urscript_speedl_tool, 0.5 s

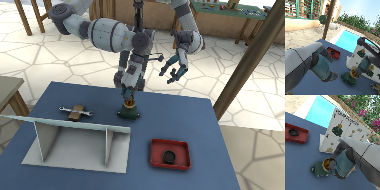R 1 575 577, 0 100 0, -47 0 -88, 2, tips 24 42 133, 27 73 135, 9 56 79. L 176 520 682, -65 64 -40, -52 0 85, 26, tips 22 -26 153, 22 -90 155, 9 -54 92. Camera 716, 7 69 72, 99 -10 0

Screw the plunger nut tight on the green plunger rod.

speedl(in_tool([0.000, 0.002, -0.001, 0.00, 0.01, -1.76]), a=5) # right
rq_move(239) # right
set_thumb([0.000, -0.007, 0.000]) # right
set_index([-0.002, 0.008, 0.000]) # right
set_middle([-0.002, -0.003, 0.022]) # right
speedl(in_tool([0.000, 0.000, 0.000, 0.00, 0.00, 0.00]), a=5) # left
rq_move(200) # left
set_thumb([0.000, 0.000, 0.000]) # left
set_index([0.000, 0.000, 0.000]) # left
set_middle([0.000, 0.000, 0.000]) # left
